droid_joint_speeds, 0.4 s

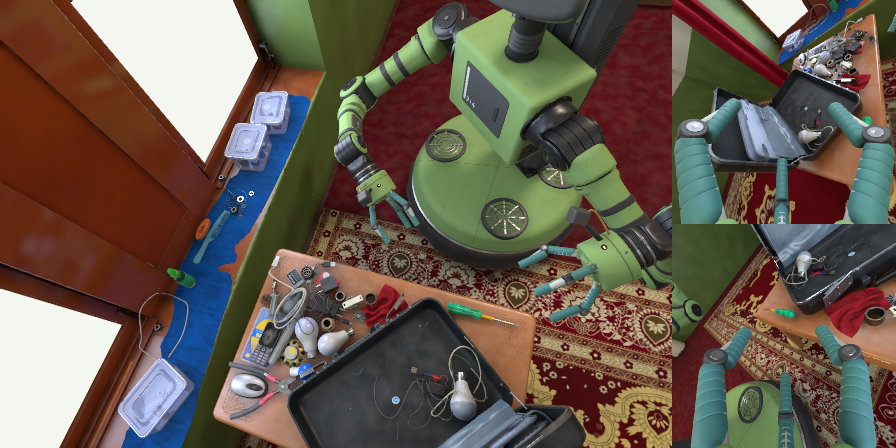R joints 59 17 -56 98 -86 57 -32, 439 157 144, -9 91 -41, 100 10 -1, 81. L joints -17 60 85 130 -85 88 -14, 350 439 332, 93 -13 -35, -25 -91 -33, 102. Torso joints 213. Camera 624 505 1042, -5 -44 -89, -88 44 -17

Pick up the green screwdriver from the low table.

[0.14, -0.53, -0.36, -0.17, -0.68, -0.16, 1.10, 0.27, 0.00, 0.00, 0.00, 0.00, 0.00, 0.00, 0.00, 0.00, 0.000]
